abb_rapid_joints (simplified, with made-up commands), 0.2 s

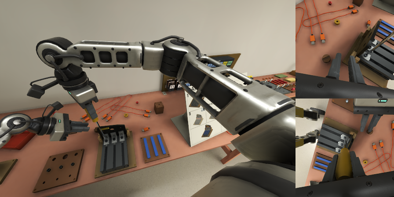R joints 97 3 -87 80 -83 94 141, 425 57 262, -2 1 -100, 90 43 -2, 25. L joints 48 48 -57 93 -83 59 129, 488 126 131, 15 -70 -70, -98 -20 -1, 18. Torso joints 476. Base. Camera 117 -34 539, 70 -31 -64, -41 -91 0
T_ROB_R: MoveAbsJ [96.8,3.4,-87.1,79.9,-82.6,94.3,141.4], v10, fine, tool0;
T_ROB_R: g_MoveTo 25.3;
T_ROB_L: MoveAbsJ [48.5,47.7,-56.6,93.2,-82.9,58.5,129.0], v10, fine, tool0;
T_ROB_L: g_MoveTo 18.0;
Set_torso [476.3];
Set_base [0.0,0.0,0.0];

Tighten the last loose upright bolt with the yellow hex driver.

T_ROB_R: MoveAbsJ [97.5,3.2,-87.5,80.0,-82.7,94.4,148.5], v20, fine, tool0;
T_ROB_R: g_MoveTo 15.5;
T_ROB_L: MoveAbsJ [48.5,47.7,-56.6,93.2,-82.9,58.5,129.1], v10, fine, tool0;
